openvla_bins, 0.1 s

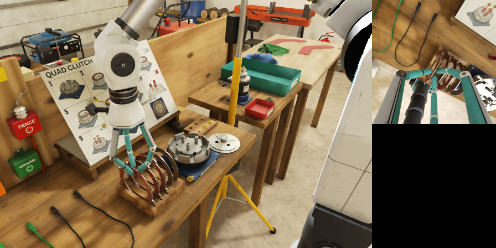R -135 114 688, 0 84 54, 61 -43 67, 12, tips 0 -12 200, 11 7 200, -11 7 200. Base. Camera 591, 0 -84 -54

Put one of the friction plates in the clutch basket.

128 128 128 128 128 128 0 128 128 128 128 128 128 128 128 128 128 128 128
